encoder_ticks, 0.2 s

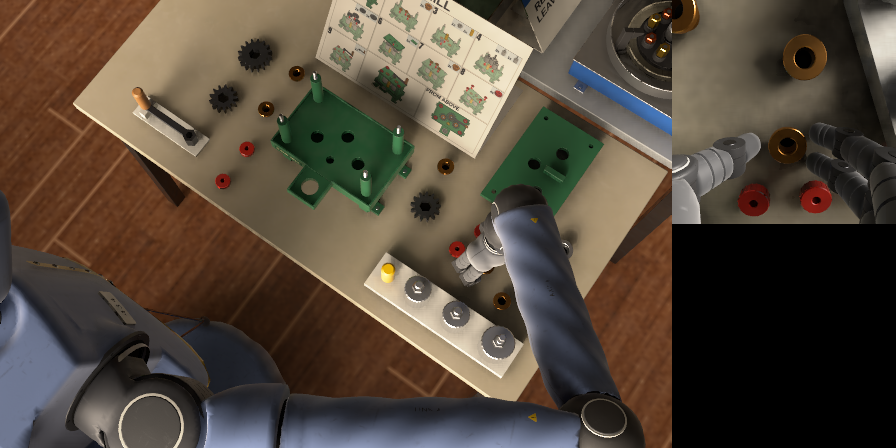R joints 95 59 -123 107 -62 -6 -18, 657 -443 783, 0 0 -100, -90 44 1, 44, tips 0 -34 177, 15 33 179, -15 33 179. Torso joints 739. Base. Camera 196 -504 2509, 19 20 -96, 59 -81 -5
3125,2721,652,3263,1345,1983,1839,44,0,-34,177,15,33,179,-15,33,179,739,0,0,2048

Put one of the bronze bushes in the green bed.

3126,2722,652,3265,1343,1982,1839,44,0,-34,176,15,33,178,-15,33,178,740,0,0,2048
